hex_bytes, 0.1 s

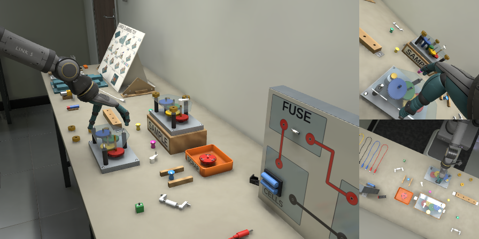R -219 423 943, -4 100 4, 93 2 38, 81, tips 13 -15 102, 18 95 102, 4 93 104. Base. Camera 1321, 0 40 92, 100 1 0

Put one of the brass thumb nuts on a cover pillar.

8F87BF80E7E97E68C608A7FF83C80B8007B380A8007C6807800800800
